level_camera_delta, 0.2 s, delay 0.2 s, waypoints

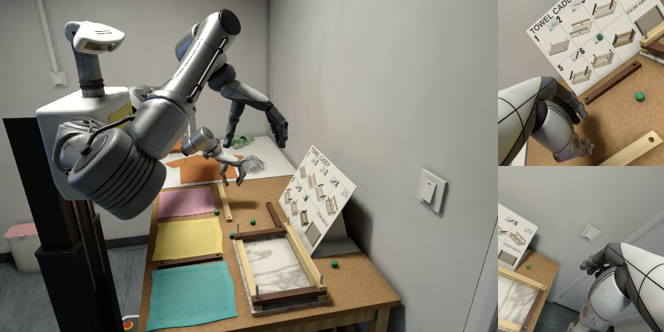R 4 256 752, 0 100 0, 100 0 4, 104, tips 9 -10 133, 25 112 135, 7 113 135, -11 113 131. L -85 637 1322, 1 100 0, -99 1 -16, 32, tips 15 -27 134, 25 -75 135, 6 -75 135, -11 -76 131. Base. Camera 771, -1 39 92, 100 2 0

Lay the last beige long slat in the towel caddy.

R499499500500500500500 L474507539499501501501t500499500 B500500500
